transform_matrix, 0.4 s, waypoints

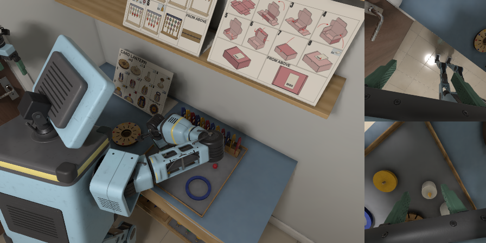R 387 -237 80, 1 1 -100, 67 74 1, 62. L 377 414 464, 0 1 -100, 0 -100 -1, 110. Base. Camera -287 -538 1157, 63 17 -76, 26 -97 0
right matrix: -0.741 0.672 0.010 0.387 0.672 0.741 0.008 -0.237 -0.002 0.013 -1.000 0.080; gripper: 0.062
left matrix: 1.000 0.003 -0.001 0.377 0.003 -1.000 0.010 0.414 -0.001 -0.010 -1.000 0.464; gripper: 0.110
base: 0.000 0.000 0.000

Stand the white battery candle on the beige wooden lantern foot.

right matrix: -0.928 0.373 0.008 0.405 0.373 0.928 0.004 -0.244 -0.006 0.006 -1.000 0.074
left matrix: 1.000 0.001 0.001 0.377 0.001 -1.000 -0.001 0.415 0.001 0.001 -1.000 0.462
